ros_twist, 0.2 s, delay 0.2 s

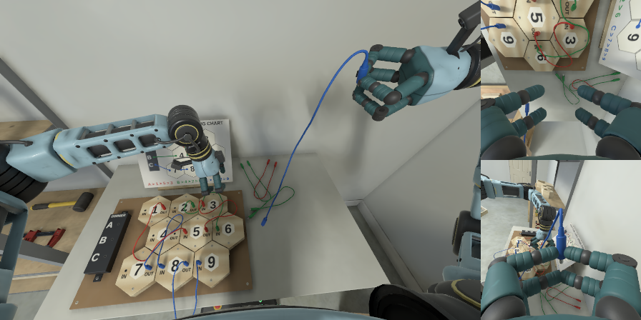R 401 -227 543, 28 91 -31, 94 -20 29, 5, tips 19 -10 108, 19 11 108, -19 5 107, -19 -5 107. L 420 35 254, 0 -22 -98, 100 0 0, 40, tips 19 28 112, 19 -28 112, -19 -28 112, -19 28 112. Base. Head -5 48. Camera 132 -8 671, 67 -6 -74, -9 -100 0

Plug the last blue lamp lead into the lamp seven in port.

right_twist: {linear: {x: 0.049, y: 0.163, z: 0.041}, angular: {x: 0.00, y: 0.00, z: 0.00}}
right_gripper: {position: 0.000}
right_thumb: {thumb_x: 0.000, thumb_y: 0.000, thumb_z: 0.000}
right_index: {index_x: 0.000, index_y: 0.000, index_z: 0.000}
right_middle: {middle_x: 0.000, middle_y: 0.000, middle_z: 0.000}
right_ring: {ring_x: 0.000, ring_y: 0.000, ring_z: 0.000}
left_twist: {linear: {x: 0.000, y: 0.000, z: 0.000}, angular: {x: 0.00, y: 0.00, z: 0.00}}
left_gripper: {position: 0.040}
left_thumb: {thumb_x: 0.000, thumb_y: 0.000, thumb_z: 0.000}
left_index: {index_x: 0.000, index_y: 0.000, index_z: 0.000}
left_middle: {middle_x: 0.000, middle_y: 0.000, middle_z: 0.000}
left_ring: {ring_x: 0.000, ring_y: 0.000, ring_z: 0.000}
cmd_vel: {linear: {x: 0.000, y: 0.000}, angular: {z: 0.00}}
head: {pan: 0.00, tilt: 0.00}
